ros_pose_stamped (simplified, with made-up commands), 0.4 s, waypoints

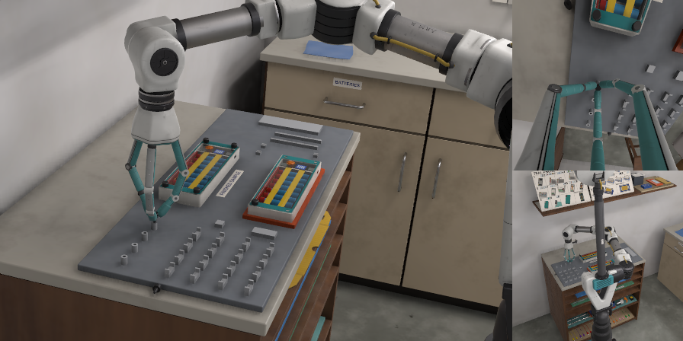R 660 -3 48, 0 0 -100, -97 26 0, 8, tips 0 -9 199, 10 5 199, -10 6 199. Base. Camera 109 1169 757, 27 -86 -43, -94 -33 7
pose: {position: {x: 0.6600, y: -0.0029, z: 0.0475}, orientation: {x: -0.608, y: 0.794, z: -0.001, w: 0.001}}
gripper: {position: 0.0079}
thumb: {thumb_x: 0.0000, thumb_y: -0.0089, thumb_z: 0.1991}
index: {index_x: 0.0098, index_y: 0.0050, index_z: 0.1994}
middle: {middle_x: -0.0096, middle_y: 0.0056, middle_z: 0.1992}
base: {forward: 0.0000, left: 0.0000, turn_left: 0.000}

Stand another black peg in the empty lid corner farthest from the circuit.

pose: {position: {x: 0.5917, y: -0.0451, z: 0.0751}, orientation: {x: -0.608, y: 0.794, z: -0.001, w: 0.001}}
gripper: {position: 0.0000}
thumb: {thumb_x: 0.0000, thumb_y: -0.0008, thumb_z: 0.1965}
index: {index_x: -0.0033, index_y: -0.0019, index_z: 0.1944}
middle: {middle_x: 0.0016, middle_y: -0.0014, middle_z: 0.1940}
base: {forward: 0.0000, left: -0.0001, turn_left: 0.000}
